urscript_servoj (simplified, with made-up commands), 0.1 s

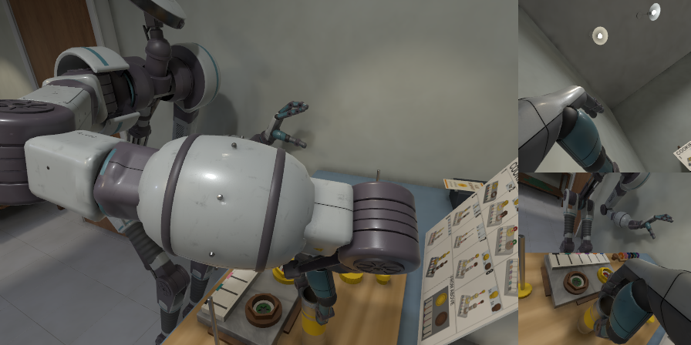R joints 119 46 -103 69 130 -91 -111, 754 -321 127, 0 -1 -100, -65 76 0, 36, tips 21 28 153, 34 84 155, 9 84 154. L joints -9 13 17 141 12 21 5, 477 313 249, 100 -1 -2, -2 9 -100, 119, tips 21 14 152, 30 -130 154, 6 -130 154. Torso joints 422. Base. Camera 876 -690 543, -47 79 -40, 87 49 -5
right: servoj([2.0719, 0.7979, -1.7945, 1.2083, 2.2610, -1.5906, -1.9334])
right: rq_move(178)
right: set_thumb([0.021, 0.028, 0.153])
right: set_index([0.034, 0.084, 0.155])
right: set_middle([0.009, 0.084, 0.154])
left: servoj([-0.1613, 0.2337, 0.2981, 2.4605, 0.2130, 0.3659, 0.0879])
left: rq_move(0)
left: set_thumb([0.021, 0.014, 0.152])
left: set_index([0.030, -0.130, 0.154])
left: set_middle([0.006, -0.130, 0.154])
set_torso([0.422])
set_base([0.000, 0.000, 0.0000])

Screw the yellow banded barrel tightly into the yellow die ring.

right: servoj([2.0771, 0.8002, -1.7923, 1.2190, 2.2591, -1.5981, -1.9339])
right: rq_move(210)
right: set_thumb([0.022, 0.041, 0.151])
right: set_index([0.033, 0.076, 0.153])
right: set_middle([0.009, 0.078, 0.153])
left: set_thumb([0.021, 0.013, 0.152])
